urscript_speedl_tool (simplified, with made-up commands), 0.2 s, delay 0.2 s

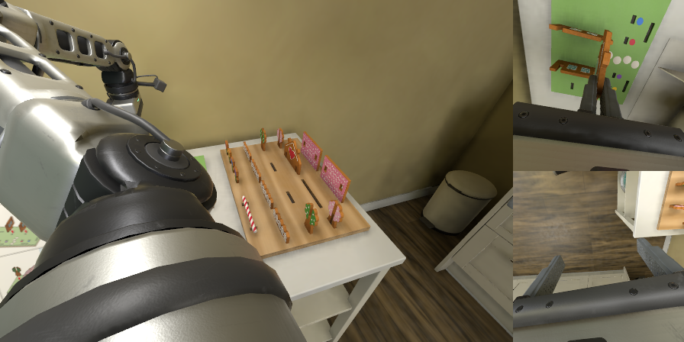R 305 172 113, 0 100 0, -44 0 90, 110. L -317 326 545, 0 100 0, 29 0 -96, 7. Base. Head 64 39. Camera 519, 0 63 78, 100 0 0

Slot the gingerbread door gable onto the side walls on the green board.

right: speedl(in_tool([0.000, 0.000, 0.000, 0.00, 0.00, 0.00]), a=5)
right: rq_move(0)
left: speedl(in_tool([-0.001, -0.002, 0.014, 0.00, 0.00, 0.00]), a=5)
left: rq_move(255)
set_base([0.000, 0.000, 0.00])
set_head([0.00, 0.00])
